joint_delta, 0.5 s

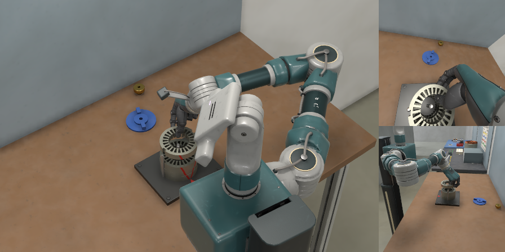R joints 98 49 -92 131 -114 84 -69, 454 -60 132, -5 30 -95, 92 -35 -16, 18, tips 14 29 124, 24 61 125, 6 62 124, -10 43 56, -22 42 51. Torso joints 657. Base. Camera -609 477 1420, 60 -32 -73, -49 -87 -1

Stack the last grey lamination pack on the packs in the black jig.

R496489499488510513525485t509540480i496481492m500483492r500500500l500500500 B500500500
